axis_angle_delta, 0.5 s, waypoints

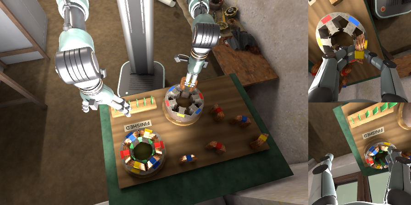R 627 -19 247, 0 0 -100, 0 100 0, 126, tips 0 -75 146, 12 74 147, -12 74 147. L 431 291 166, 2 -1 -100, -97 23 -2, 16, tips 0 17 145, 12 -16 146, -12 -16 146. Base. Camera 848 154 756, -45 -2 -89, -4 100 0

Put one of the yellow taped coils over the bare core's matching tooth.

right position: 0.0 0.0 0.0; rotation: 0.60 -0.80 0.04 0.1
left position: 0.2 -0.2 -4.0; rotation: 0.98 0.21 0.01 1.5; gripper: 0.1; thumb: 0.0 -1.1 -0.4; index: 0.0 0.8 -0.3; middle: 0.0 0.9 -0.3
